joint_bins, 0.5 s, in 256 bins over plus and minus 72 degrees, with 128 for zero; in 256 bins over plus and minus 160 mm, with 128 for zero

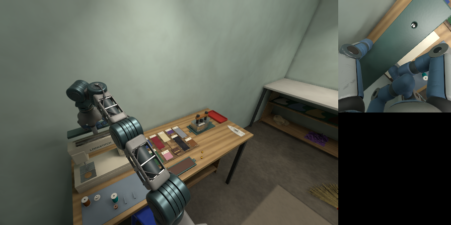R joints -8 -11 47 27 -44 94 -123, 706 223 325, 22 2 -97, -97 -9 -22, 49, tips 0 -72 161, 21 0 124, 0 -4 146, 23 0 98. Torso joints 591. Base. Camera 20 123 804, 75 -38 -54, -45 -89 0

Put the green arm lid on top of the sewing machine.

137 119 138 121 107 126 150 53 128 128 128 128 128 128 128 128 128 128 128 128 128 128 128 128
